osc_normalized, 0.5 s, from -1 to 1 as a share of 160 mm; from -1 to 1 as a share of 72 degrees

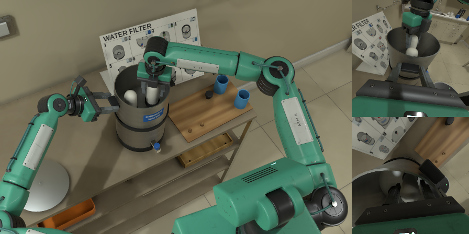R 671 18 244, 0 0 -100, -48 -88 0, 54. L 647 177 275, 14 -87 -46, -99 -16 0, 50. Base. Camera -99 349 1374, 48 -27 -84, -36 -93 10

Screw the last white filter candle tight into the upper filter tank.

[0.000, 0.002, 0.001, 0.001, 0.002, 0.703, 0.03, 0.000, 0.000, 0.000, 0.000, 0.000, 0.000, 0.28, 0.000, 0.000, 0.000]
